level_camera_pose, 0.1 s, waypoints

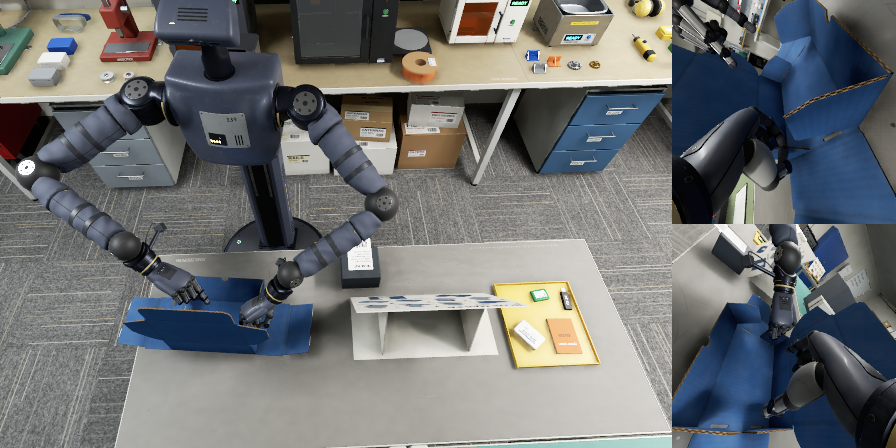R -404 1040 455, 11 97 -23, 94 -18 -29, 64, tips 15 -8 124, 15 99 126, 6 44 74, -10 41 64, -22 39 58. L -235 1144 398, -3 89 -46, 98 12 17, 0, tips 15 -36 105, 20 -51 107, 7 -45 63, -10 -43 55, -22 -42 51. Base. Camera 1186, 0 83 56, 100 0 0
R399760364511597477594482471064t500500500i500500500m500500500r500500500l500500500 L441786350497589454598512517000t500500500i500500500m500500500r500500500l500500500 B500500500

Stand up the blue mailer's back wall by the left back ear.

R392762373526586455593466488064t500501500i500502499r500500502 L442788349498589455598512517000t505483490i503515491r501501501l501500500
